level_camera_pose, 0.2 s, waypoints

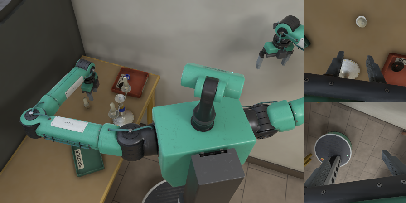R 520 976 919, 0 100 0, 98 0 17, 110. L -329 1249 967, 1 100 0, 25 0 97, 48. Base. Camera 2207, -1 81 59, 100 1 0
R630744480500600500598500517110 L418812492501600500525500597048 B500500500

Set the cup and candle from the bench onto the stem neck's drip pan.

L407819496500600501524499597045
